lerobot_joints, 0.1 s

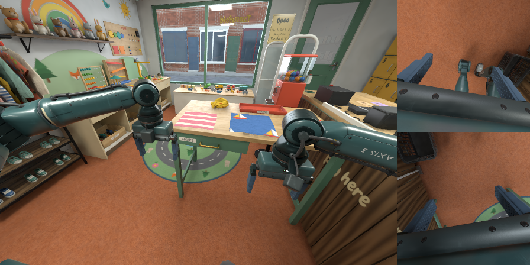R joints 91 43 -83 117 -86 97 -106, 390 -146 878, 0 0 -100, 0 100 0, 110. L joints 102 50 -90 106 100 -97 57, 439 216 919, 0 0 -100, 0 -100 0, 110. Torso joints 267. Base. Head 10 31. Camera 118 16 1218, 84 15 -52, 18 -98 0
{"right_j1.pos": 91.2, "right_j2.pos": 43.2, "right_j3.pos": -82.8, "right_j4.pos": 117.0, "right_j5.pos": -85.5, "right_j6.pos": 96.7, "right_j7.pos": -105.8, "right_grip.pos": 100, "left_j1.pos": 102.0, "left_j2.pos": 50.1, "left_j3.pos": -89.6, "left_j4.pos": 106.2, "left_j5.pos": 100.2, "left_j6.pos": -97.0, "left_j7.pos": 56.9, "left_grip.pos": 100, "t1.pos": 267.2, "forward.pos": 0.0, "left.pos": 0.0, "turn_left.pos": 0.0, "pan.pos": 10.4, "tilt.pos": 31.2}

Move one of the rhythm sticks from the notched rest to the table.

{"right_j1.pos": 90.8, "right_j2.pos": 43.2, "right_j3.pos": -83.0, "right_j4.pos": 117.1, "right_j5.pos": -86.0, "right_j6.pos": 96.4, "right_j7.pos": -105.9, "right_grip.pos": 100, "left_j1.pos": 101.5, "left_j2.pos": 50.2, "left_j3.pos": -89.7, "left_j4.pos": 106.4, "left_j5.pos": 99.8, "left_j6.pos": -96.7, "left_j7.pos": 56.9, "left_grip.pos": 100, "t1.pos": 292.7, "forward.pos": 0.0, "left.pos": 0.0, "turn_left.pos": 0.0, "pan.pos": 10.4, "tilt.pos": 31.2}
